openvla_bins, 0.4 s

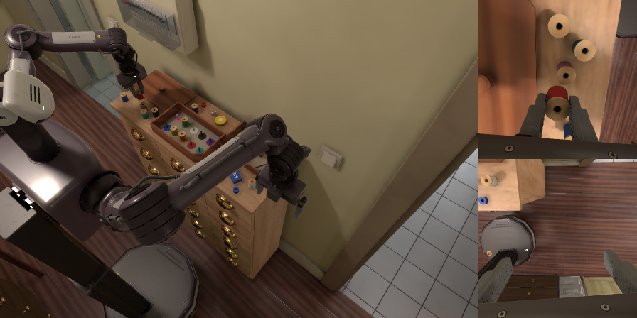R 108 115 896, 2 56 83, 81 48 -35, 110. L -434 -287 1420, 3 56 83, -70 60 -39, 26. Base. Camera 1087, -2 -56 -83

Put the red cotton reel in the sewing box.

129 128 128 128 128 128 255 181 163 89 129 147 156 54 128 128 128
